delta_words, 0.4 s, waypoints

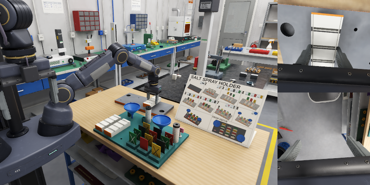R -281 220 431, 0 100 0, 65 0 76, 110. L 97 544 1141, 0 100 0, -81 0 58, 55. Base. Camera 601, 0 39 92, 100 0 0

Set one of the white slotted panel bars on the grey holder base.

R right 0 tipaway 0 L right 2 down 4 tipaway 0 close 10 B500500500
